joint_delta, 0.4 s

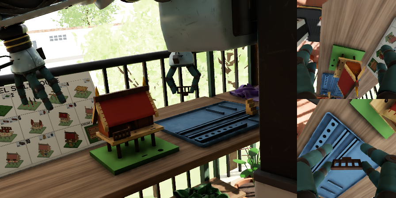R joints 58 61 -75 129 69 -90 37, 357 -196 192, 0 -1 -100, 87 50 -1, 46, tips 19 -31 131, 19 31 131, -19 34 131, -19 -34 131. L joints 47 71 -47 115 88 -88 -137, 424 277 258, 2 -21 -98, 100 7 0, 112, tips 19 66 131, 19 -66 131, -19 -66 131, -19 66 131. Torso joints 798. Base. Camera -298 556 398, 73 -65 -23, -68 -73 -11

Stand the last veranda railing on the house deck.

R529240404380441491241501t500500500i500500500m500475494r500524495 L500501501501501501500499i500500500m500500500r500501500 B500500500
